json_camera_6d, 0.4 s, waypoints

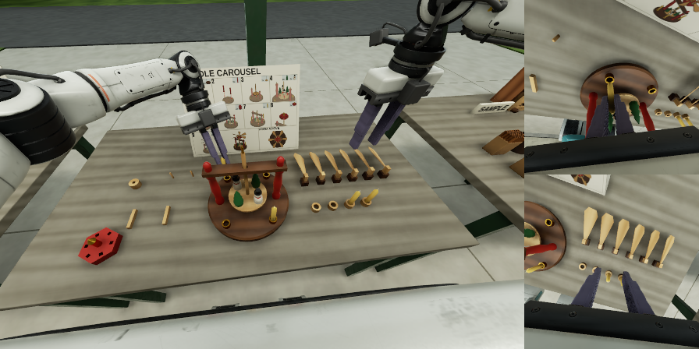R 260 -85 442, 0 62 78, 96 -21 17, 45. L -116 -31 529, 28 86 43, 82 -45 35, 12. Base. Head -6 52. Camera 502, 0 -62 -78
{"right": {"position": [0.260, -0.085, 0.442], "rotation": [-0.274, -0.751, 0.600, 0.962, -0.213, 0.171], "gripper": 0.045}, "left": {"position": [-0.116, -0.031, 0.529], "rotation": [-0.493, -0.252, 0.832, 0.823, -0.445, 0.353], "gripper": 0.012}, "base": [0.000, 0.000, 0.000], "head": [-0.098, 0.900]}

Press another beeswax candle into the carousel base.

{"right": {"position": [0.259, -0.085, 0.442], "rotation": [-0.274, -0.751, 0.601, 0.962, -0.213, 0.172], "gripper": 0.045}, "left": {"position": [-0.116, -0.030, 0.531], "rotation": [-0.496, -0.249, 0.832, 0.819, -0.452, 0.354], "gripper": 0.000}, "base": [0.000, 0.000, 0.000], "head": [-0.098, 0.900]}
